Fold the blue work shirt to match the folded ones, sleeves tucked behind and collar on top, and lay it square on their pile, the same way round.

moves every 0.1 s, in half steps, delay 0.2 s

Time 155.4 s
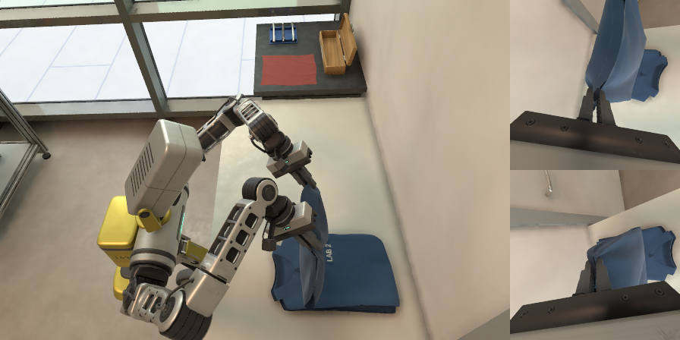C552 R525695342559577476421561503006e453674298 L526695387557576468421561503008e474690464

R557502501499500486500 L556502503499500489500
R557502501499500486500 L557502501499500486500
R558502500500500487500 L558502500499500486500
R560502501500500484500 L560502501499500486500
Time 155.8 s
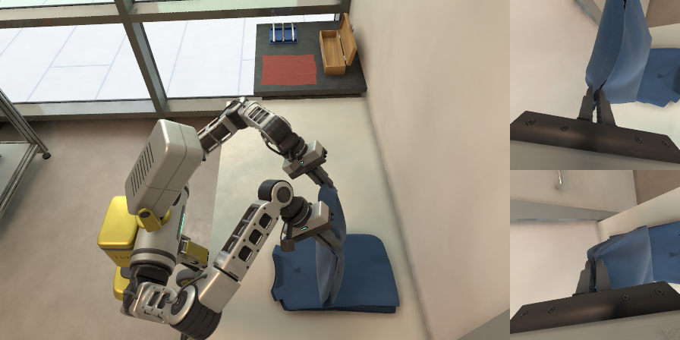C552 R537696343566571476427568502006e458676301 L538696388564570468426568503008e476692462

R561504499500500484500 L560502501500500484500
R559504498500500484500 L559504498500500484500
R559504498499500486500e517510517 L559506498499498486500
R559506498499500486500e517512517 L559508498499498486500
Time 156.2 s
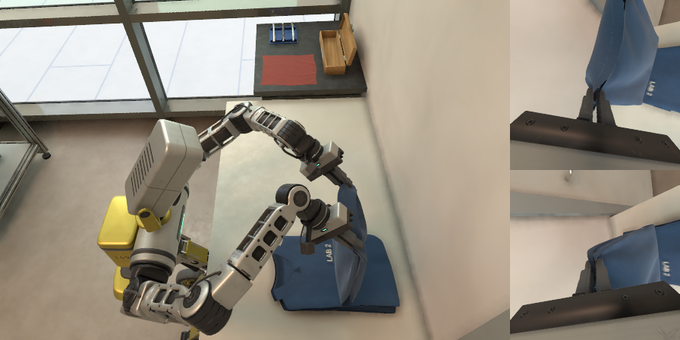C552 R550697343572564475434575503006e462679304 L552697388571563468434575503008e479695460

R559508498499498483500e518516516 L558510500499500483500
R558512497499498483500 L558510500499500483500
R557512498500500484500 L557512498500500484500
R554514498500500484500 L552512497499500486500
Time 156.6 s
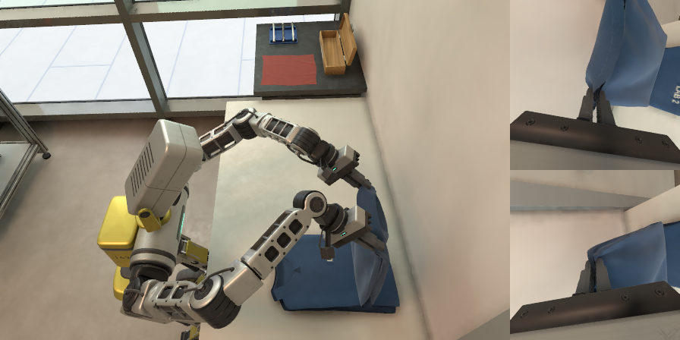C552 R563698342579556475443582502006e467682308 L565699387577555468443582502008e481698456

R551514499499500486500 L551516499499500486500
R548514499500500487500 L548514499499500486500
R545514499500500487500 L547514500500500487500
R543514499499500489500 L543512499499500489500
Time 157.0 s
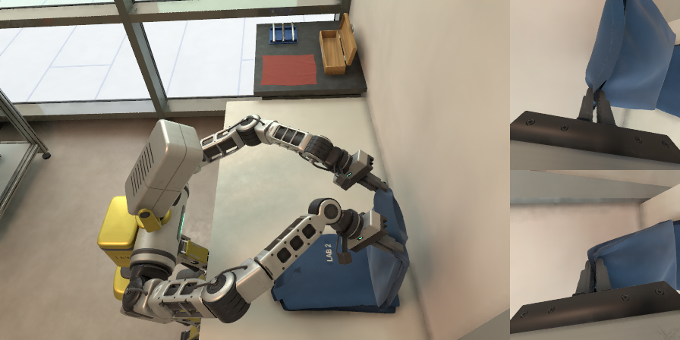C552 R575702342584548475451587501006e471687312 L577702387582546467451587502008e484703453

R538512498499500489500 L538514498499500489500
R533510499499500489500 L534510500501500490500
R530510499499500492500 L530510499499500492500
R524506499501500493500 L524506499499500492500
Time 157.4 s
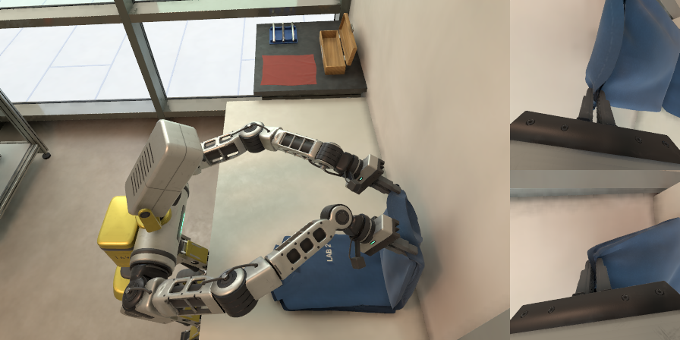C552 R584705342588540475459591501006e475692317 L586705387586540467459591502008e486706448

R518506500501500493500 L518506500
R513502498 L511504499498498496500
R508502499500500497500 L507502501
R504500501 L503500500500500497500
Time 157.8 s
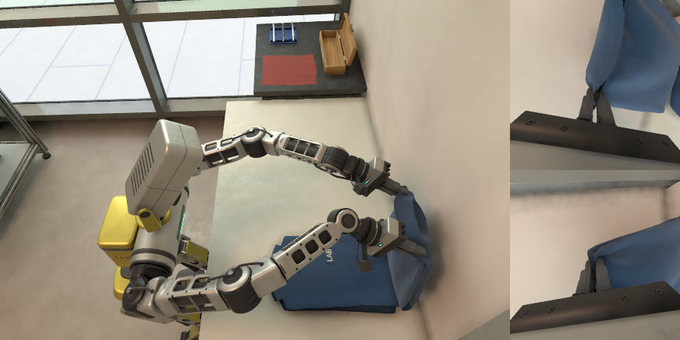C552 R589707341590536475463593501006e478696319 L591707386587536467463593502008e487709445

hold
hold
hold
hold
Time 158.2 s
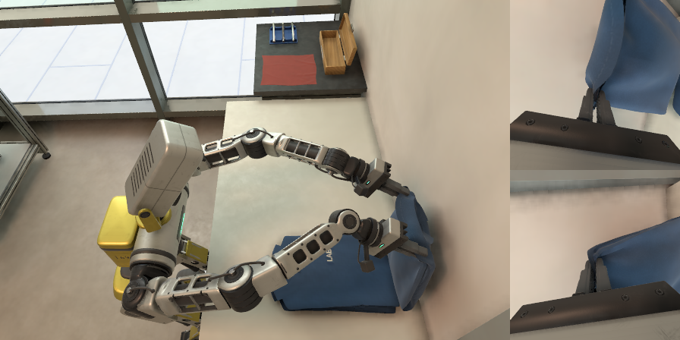C552 R590707341590536475464593501006e478697320 L592707386588534467464593501008e487709444

hold
R498498499
hold
hold
hold
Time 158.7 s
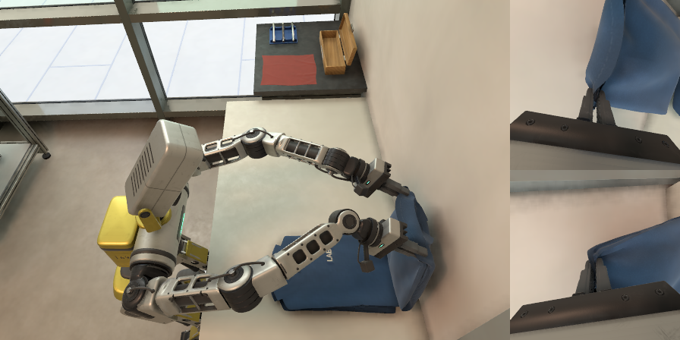C552 R590707341590536475464593501006e478696320 L592707386588535467464593501008e487709444

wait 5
R497504500 L499502502
R497508500 L496504502502500501500
R497508500500500500500 L496508502
R494510500500500503500 L494508500500500503500
R492512501 L493512502
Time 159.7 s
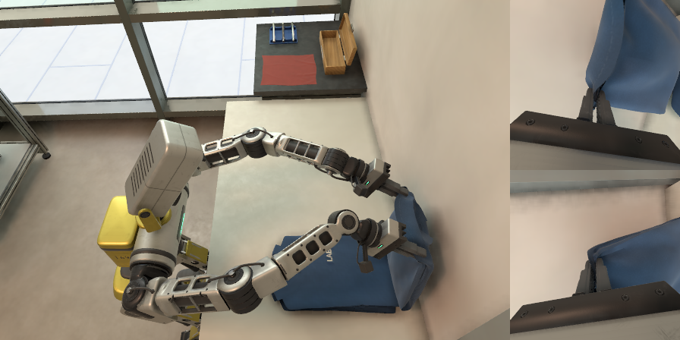C552 R590708341590536475464593501006e478696319 L591708386588535468463593501008e487709445

R492512501500500503500 L492512501500500503500
R492512501499500504500 L490514502500500503500
R489514501499500504500 L489514501499500504500
R486516501500500506500 L487516502500500506500
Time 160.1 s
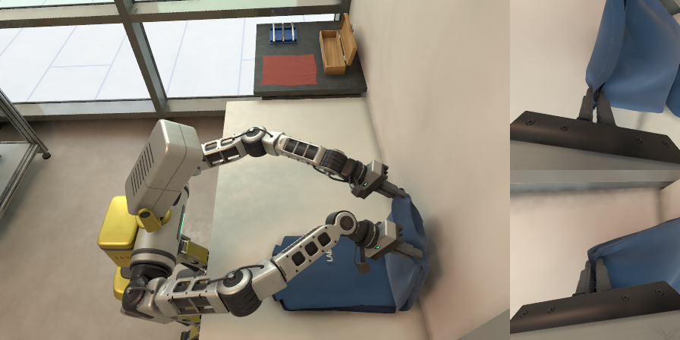C552 R588710342589537475462592501006e478696318 L590710387587537468461592502008e487710447

R484516500500500506500 L485516503500500506500
R483516501500500506500 L483516501500500506500
R482518500500500506500 L480518502500500506500
R476518501501500508500 L476518501501500508500
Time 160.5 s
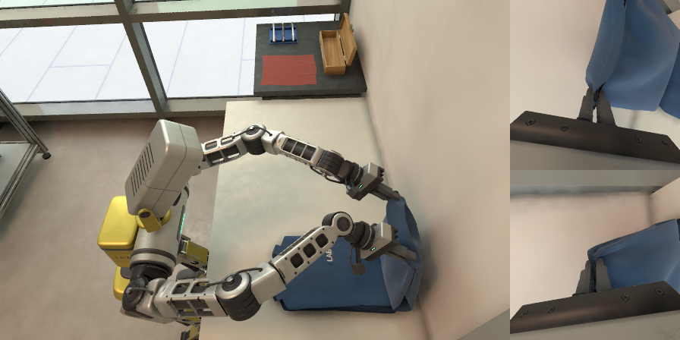C552 R585714342587542475457590501006e477696316 L586714387585541468457590502008e487711450

R472518499501500508500e492486485 L473518501499500510500
R469518500499500510500 L467516501499500510500
R465518501501500511500 L465518501501500511500
R462520502501500514500 L462520502501500511500
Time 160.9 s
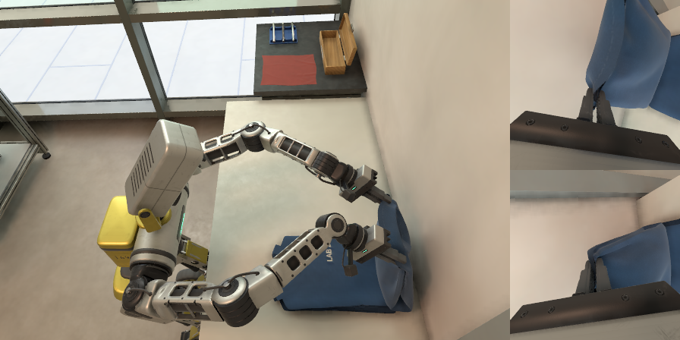C552 R579718342585547475452588501006e476694312 L581718387582547468451587502008e486711453

R460520500500500513500 L460522500500500513500
R459524502500502513500 L459524502501500514500
R459526502501502514500 L459524502501500514500
R460526500501500514500 L459526502500500516500
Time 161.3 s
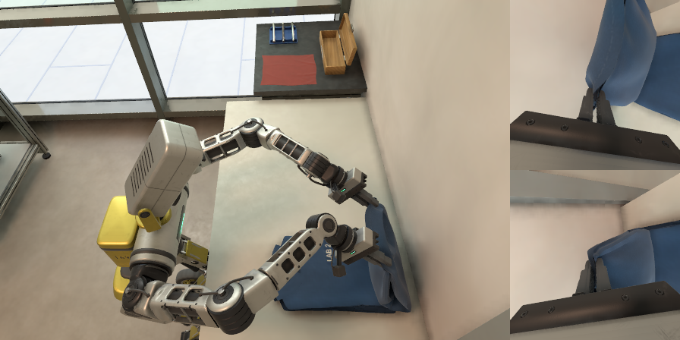C552 R571723342580555475444583501006e473692308 L572723387578554468444583502008e485711458

R460528500500500516500 L460528500500500516500
R457530501500500516500 L459530502500500516500e494498516
R457532501501500517500 L459532502500500516500e493498518
R457534501501500517500 L457532501501500517500
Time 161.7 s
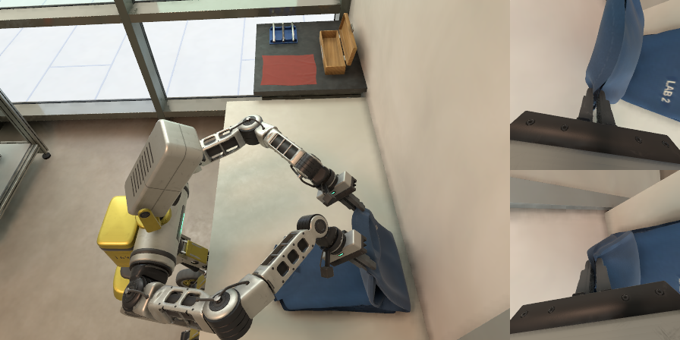C552 R562729343573563475435576502006e472691304 L563729388571562468435576502008e484712462

R460536500501500517500 L459534502501500517500
R459536502501500517500 L459536502501500517500
R459536502499500517500 L459536502501500517500
R463536500500500516500e497498495 L462536502500500516500
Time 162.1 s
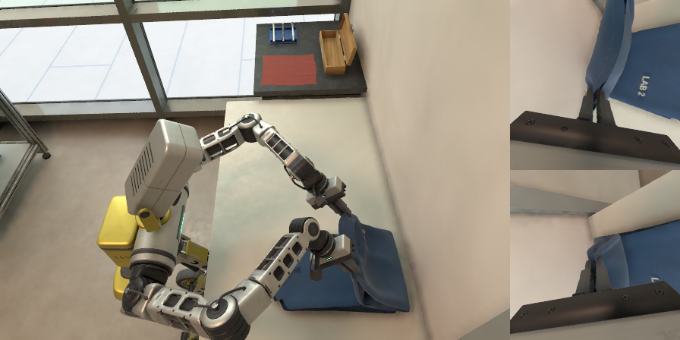C552 R553736343565572476426568503006e471692301 L554736388563571468426567503008e483712465

R463536500500502516500 L463536503500500516500
R465536501500502516500 L465536501500500516500
R466538500501500514500 L466536500501500514500
R469538500501500514500 L467536501501500514500
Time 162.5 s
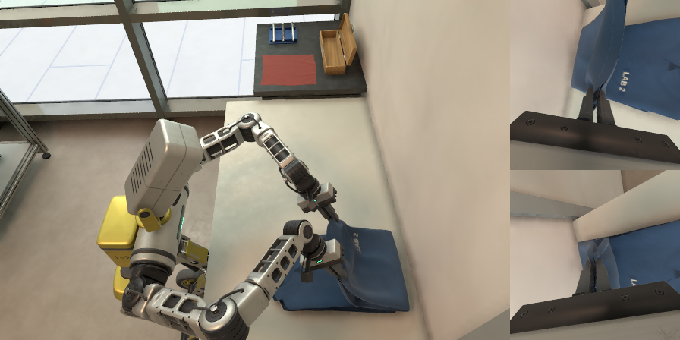C552 R544744343556579476419559503006e470692299 L546744388555578469419558503008e482714468

R469536500501500514500 L467536501500500513500
R470538501500500513500 L470538501500500513500
R470538501500500513500 L473538501500500513500
R473536501501500511500 L475536502501500511500
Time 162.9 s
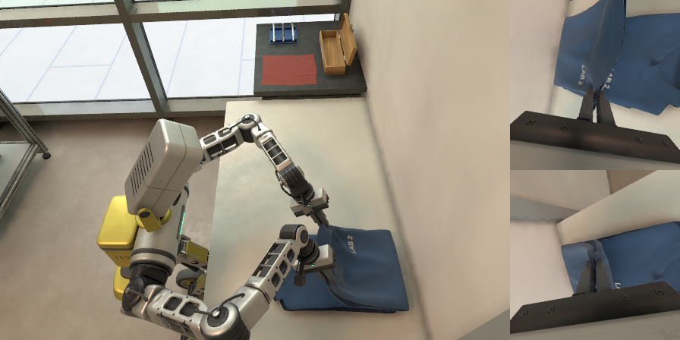C552 R537752343548584477414550503006e471694298 L538752389547583469413550503008e482717470

R476534501501500511500 L475534502501500511500
R479534500501500511500 L477532502501500511500
R482532500499500510500 L480532502501500511500
R483530501499500510500 L482532500499500510500
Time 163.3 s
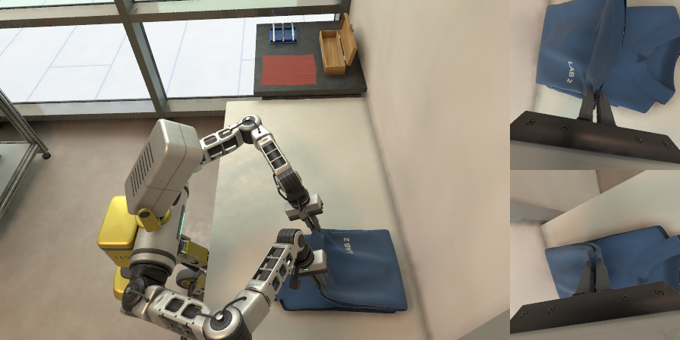C552 R532760344541588477410543503006e471697297 L533760389540587469410542503008e482720471

R484530500501500508500 L484528500501500508500
R484526500501500508500 L486526501501500508500
R487524500501502508500 L486524501499500507500
R489524501499500507500 L487524502499500507500
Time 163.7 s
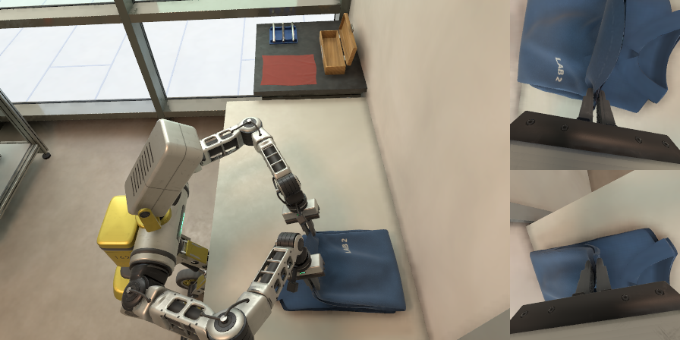C552 R528767344535591477407537503006e473699296 L529767389534589470407536503008e482723471

R489522501500500506500 L489522501500500506500
R490520499500500506500 L490520499500500506500
R491520498500500506500e502502504 L492520501500500506500
R493520499500500506500 L493518502500500506500
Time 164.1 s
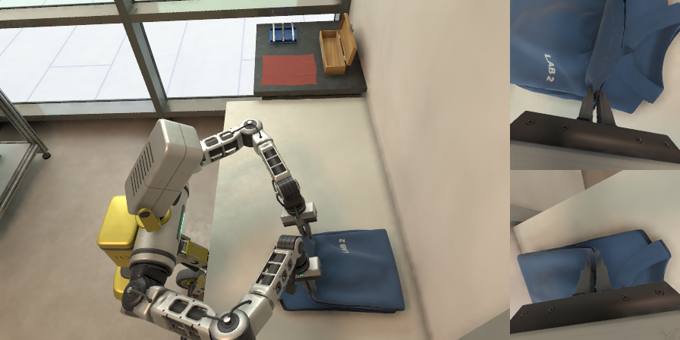C552 R525772344531592477405532503006e474702296 L527772389530591470405532503008e482725472

R494516500 L493516502500500506500e500502500
R494514500499500504500 L494514500e500500500
R494512500 L497514500500500503500e500502500
R497508500 L497512500
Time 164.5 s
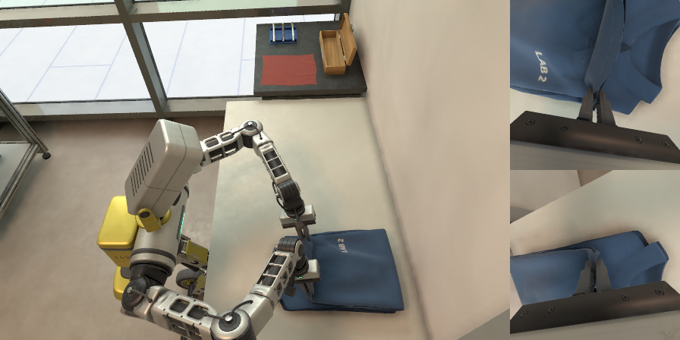C552 R524776344528593477404529503006e474702297 L525775389527592470404529503008e482727472

hold
L499506502
hold
hold
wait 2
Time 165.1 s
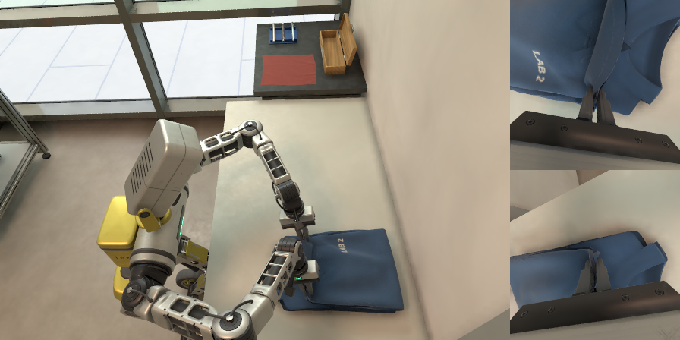C552 R523777344527593477404528503006e475703297 L525776389526591469404529503009e482727472

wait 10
R498498499502502504500 L497506500500500506500
R496494499502502507500 L494506500502500507500
R493494499499500507500 L492504501504502508500
R492494501500500506500 L489500501502500510500
R489494501500500506500 L487498500501500508500
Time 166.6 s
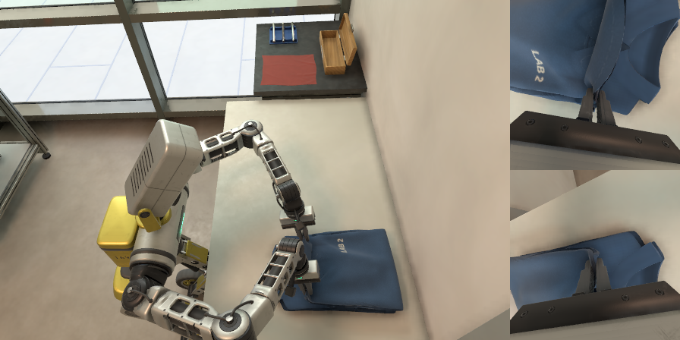C552 R523776344525594478404526504006e474703297 L525776389525592470404527503009e482727472

R487496500499500507500 L484500500501500508500
R487498500499500507500 L484500500501500508500
R489500501502500507500 L486502501501500508500
R489500501502500507500 L486502501501500508500
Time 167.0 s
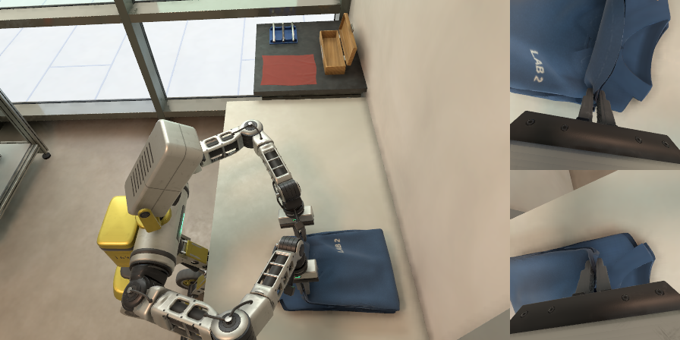C552 R520775344520595477402521504006e474703297 L522775389520593470402522504009e482726472

R487500500499500507500 L486502501501500508500
R487500500 L486504501501500508500
R489502501500500506500 L486504501
R492502501 L489504501500500506500
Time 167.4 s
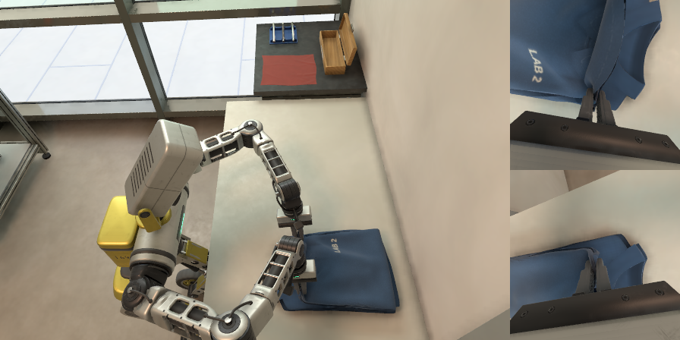C552 R518775344516596478402517503006e474703296 L520775389516594470402517503008e482726472

R493502499499500504500 L492504501
L494504500502500504500
hold
hold
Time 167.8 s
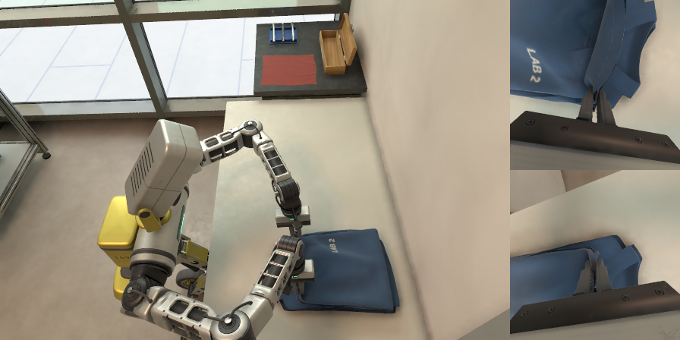C552 R516775344514597478401515503006e474703296 L518775389514594470401515503009e482726472

hold
hold
hold
L500500500500500500500
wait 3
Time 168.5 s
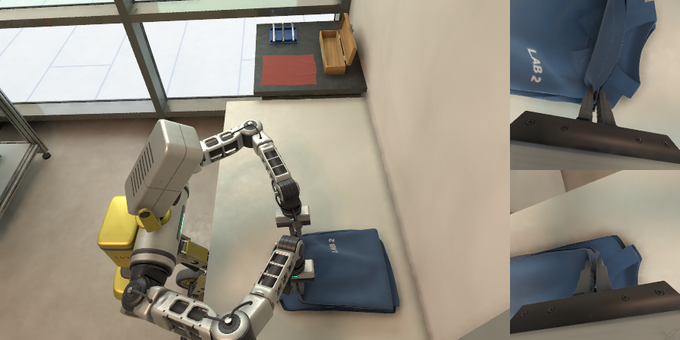C552 R516775344513597478401514503006e474703296 L518775389514594470401516503008e482726472

hold
R498500499502502501506 L496504499502500504506
R498500499500502503512 L493506499502502507512
R499500502499500504500 L494504500501502508500
R499498502500500506507 L497498500500500506506
L498498499499500504500
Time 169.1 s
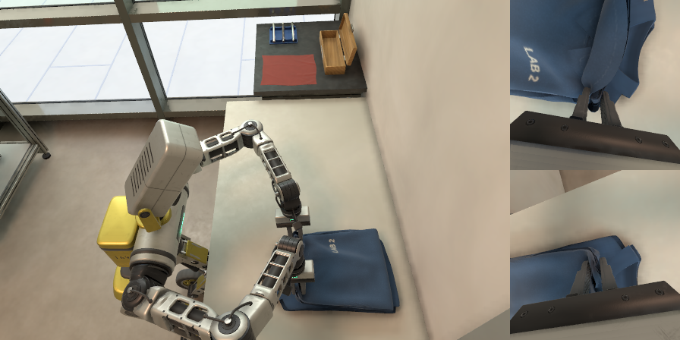C552 R516775344512597478401513504018e474703296 L517776389512595471401513504021e482726471

R498500499500500503507 L500498497499500504507
R500500500499500504500 L500500500500500506500
R500498500500500506507 L500498500500500506507
R499498502500500506500
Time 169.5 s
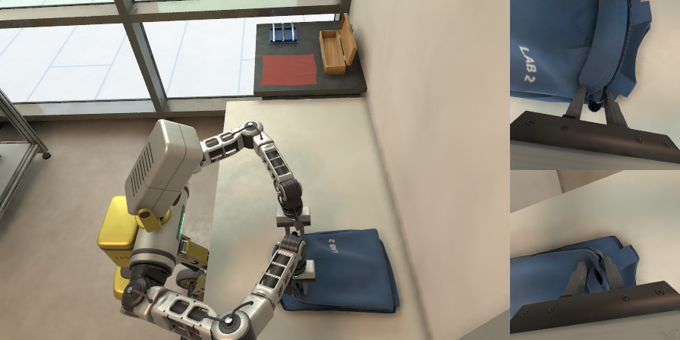C552 R515775344509597478401510504032e474703296 L517776389508595470401509504034e482727471

R499500502500500506507 L498500499500500503507
L497500500500500506500
R498500499500500503507 L500498500500500506506
R498498499500500506500 L500498500500500506500
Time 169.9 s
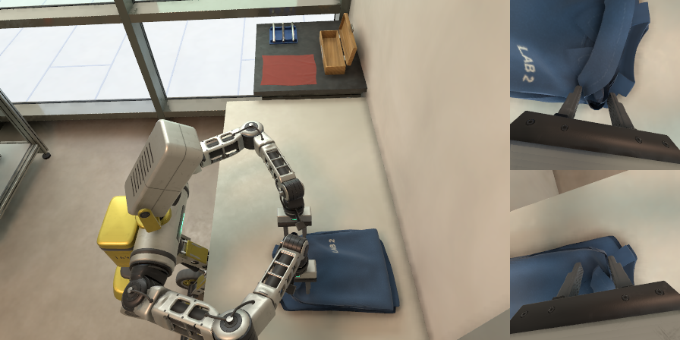C552 R515775344505597478400506504046e475704297 L517775389505595471400506504048e482727470

R500498500500500506506 L498500499499500504506
R500500500 L498500499500500503500
R500500500500500503506 L499498502502500504506
R498500499499500504500 L499498502500500506500
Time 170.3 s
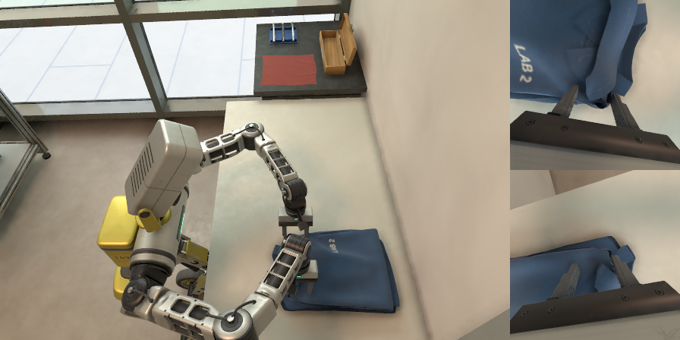C552 R515775344502598479400503504059e475704298 L516775389501596471400502504059e483727469

R500500500499500504500
L498500499
hold
hold
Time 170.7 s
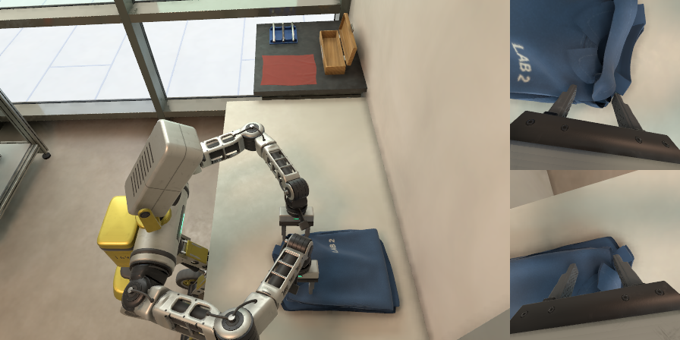C552 R515775344499598478400500504065e476704298 L516775389498596471400499504065e483727469

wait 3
L503502500
hold
L500502500
hold
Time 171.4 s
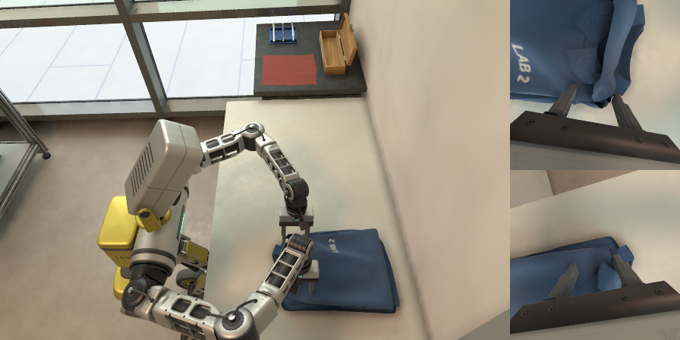C552 R515775344499598478400500504065e476704298 L516775389498596471400499504066e483727468

hold
R495500503502500504500 L496498499499500504500
R490498505502500507500 L488496498499500507500
R488498505501498508500 L486494498501500508500
R485498505499498510500 L486494498501500508500
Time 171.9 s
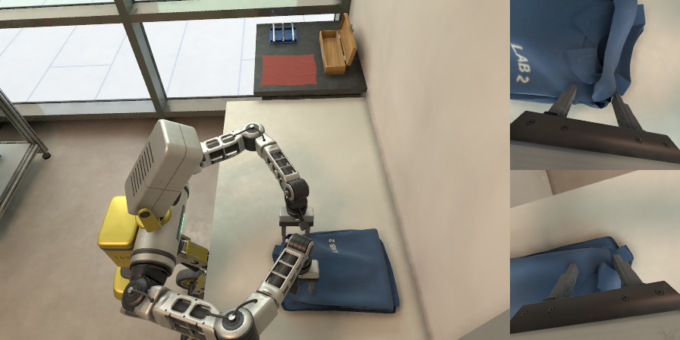C552 R515774344498598479400499504065e476705298 L516775389497596471400498504066e483727468

R483498504499500510500 L484496497499498510500
R482498506501500511500 L483496499501498511500
R480498504499500510500 L483496499499500510500
R480498504499500507500 L483498499499500507500
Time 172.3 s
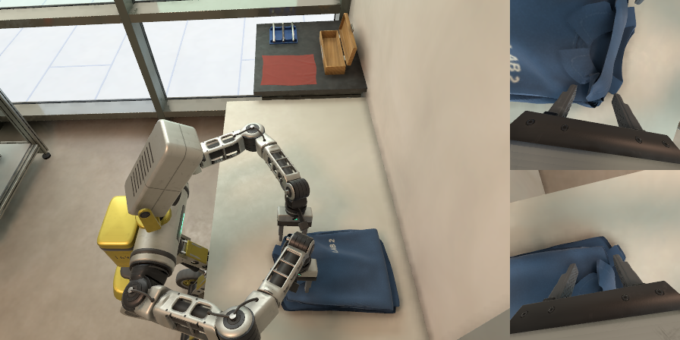C552 R512774345492597479400493503065e476705299 L513774389491595471400492504065e483727468

R480498504500500506500 L480500499500500506500
R480498502502500507500 L480498499500500506500
R479498500501500508500 L480498499501500508500
R479498500499500507500 L479498500501500508500
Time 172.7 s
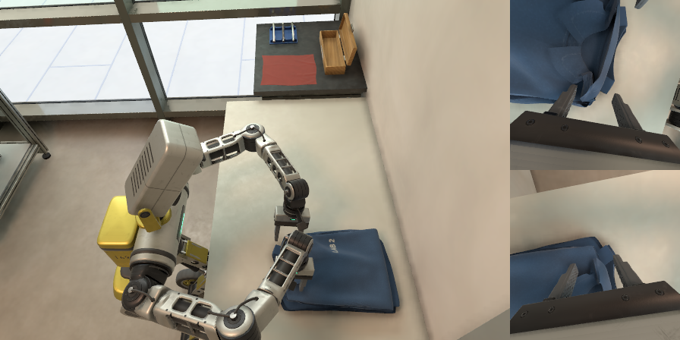C552 R507773347486597479401486503065e476705299 L509773388485594471401485503065e483727468

R479500500499500507500 L477498499500500506500
R477498502501500508500 L477498499500500506500
R477500502501500508500 L477500499499500507500
R479500500500500506500 L479500500499500507500
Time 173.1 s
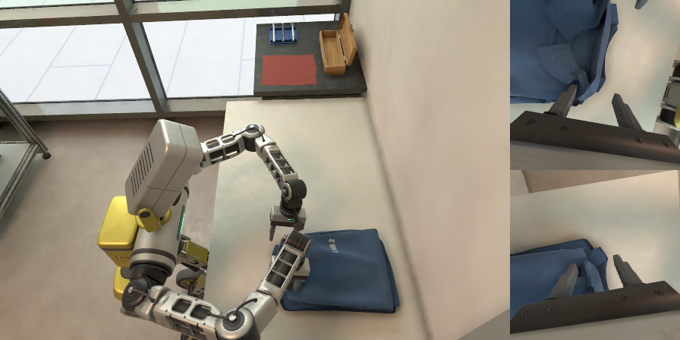C552 R503773347480596479402480503065e476705299 L504773388480594471402480503066e483727469

R479500500500500506500 L479500500500500506500
R479498500 L479500500
R479500500500500503500 L479500500500500503500
R479500500500500503500 L480500499
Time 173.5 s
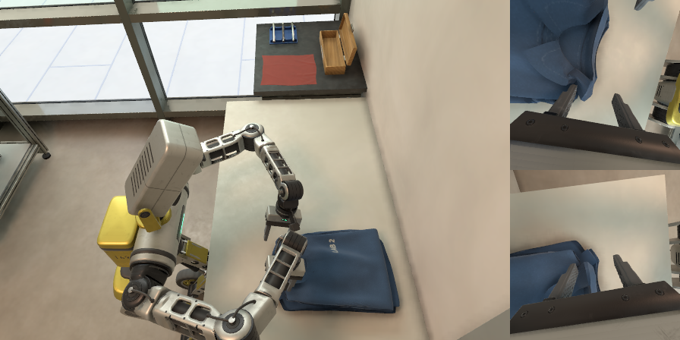C552 R498773347475595479403475503065e476705298 L499773388475593471403475503066e483728470

R480502502 L482502500500500503500
R480502502500500503500 L480502502500500503500
R482500500 L482502500500500503500
R482500500 L482502500500502503500
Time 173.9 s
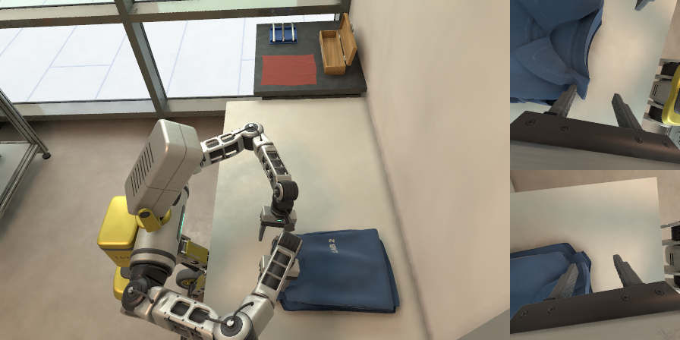C552 R493773347474594479404474503065e475705296 L495773388474592471404474503066e482728471

R483502501500500503500 L483502501500502503500
R484502500 L483502501500500503500
R484502500 L484502500
R486502501499500502500 L486502501
